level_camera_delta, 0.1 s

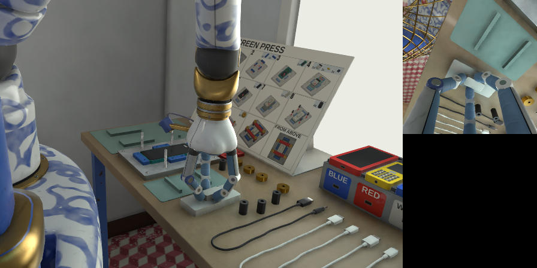R 32 332 590, 0 100 1, 79 0 61, 20, tips 0 -16 147, 16 9 147, -16 9 147. Base. Camera 359, 2 35 94, 100 -6 0

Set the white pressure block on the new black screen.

R500495501500500500484t500508497i489494494m512494495
